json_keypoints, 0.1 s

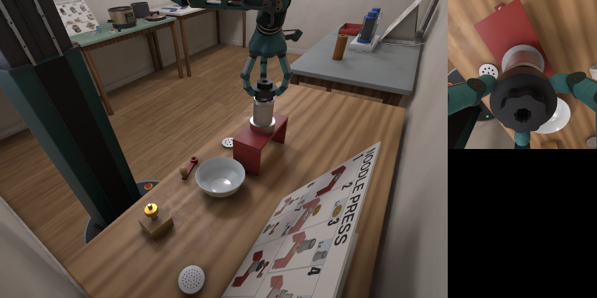R 579 139 242, 0 0 -100, 34 -94 0, 62, tips 0 -39 152, 35 20 152, -34 19 152. Base. Camera 725 -457 526, -33 70 -64, 92 39 -5
{"arm": {"points": [579.6, 139.3, 362.1, 565.4, 177.3, 241.9, 593.4, 100.3, 242.2], "thumb": [0.0, -38.6, 152.2], "index": [34.9, 20.2, 152.4], "middle": [-33.7, 19.5, 152.4]}, "base": [0.0, 0.0, 0.000]}

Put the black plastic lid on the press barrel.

{"arm": {"points": [579.7, 139.3, 352.4, 567.7, 170.5, 232.3, 591.1, 107.2, 232.5], "thumb": [0.0, -27.9, 149.5], "index": [21.0, 12.0, 148.5], "middle": [-20.0, 11.4, 148.6]}, "base": [0.2, 0.0, 0.000]}
